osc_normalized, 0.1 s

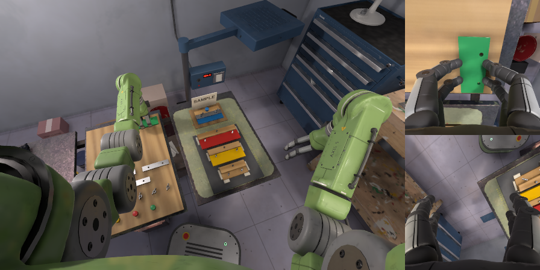R 433 -310 204, 0 0 -100, 0 100 0, 126, tips 18 -74 147, 18 74 147, -18 74 147, -18 -74 147. L 594 393 28, 0 0 -100, 87 49 0, 34, tips 18 24 145, 18 -25 145, -18 -26 145, -18 27 146. Base. Camera 101 12 781, 52 9 -85, 17 -99 0

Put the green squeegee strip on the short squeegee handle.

[0.002, 0.002, 0.000, 0.000, 0.000, 0.000, -1.00, 0.000, 0.000, 0.000, 0.000, 0.000, 0.000, 0.000, 0.000, 0.000, 0.000, 0.000, 0.000, 0.001, 0.000, 0.062, 0.000, 0.000, 0.000, 0.70, 0.000, 0.000, 0.000, 0.000, 0.000, 0.000, 0.000, 0.000, 0.000, 0.000, 0.000, 0.000, 0.000, 0.000, 0.000]
